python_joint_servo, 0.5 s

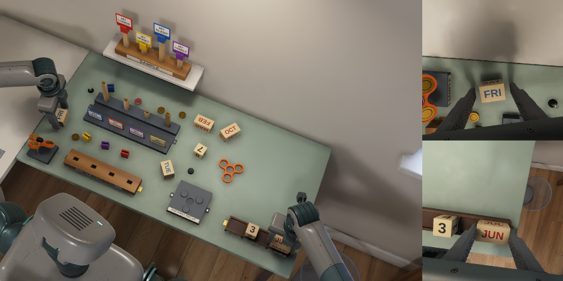R joints 117 83 -123 127 -91 83 -137, 417 -455 818, -1 0 -100, 0 -100 0, 65. L joints 113 64 -124 114 94 -74 150, 525 399 810, 0 0 -100, 97 22 1, 76. Torso joints 580. Base. Camera -94 -286 2269, 46 11 -88, 39 -92 9
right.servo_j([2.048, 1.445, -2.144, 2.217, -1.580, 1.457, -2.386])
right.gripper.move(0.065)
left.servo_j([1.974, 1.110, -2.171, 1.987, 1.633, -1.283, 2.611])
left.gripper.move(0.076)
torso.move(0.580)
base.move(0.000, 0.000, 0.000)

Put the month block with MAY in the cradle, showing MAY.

right.servo_j([2.045, 1.445, -2.146, 2.217, -1.582, 1.453, -2.387])
right.gripper.move(0.055)
left.servo_j([1.916, 1.121, -2.115, 1.986, 1.608, -1.297, 2.617])
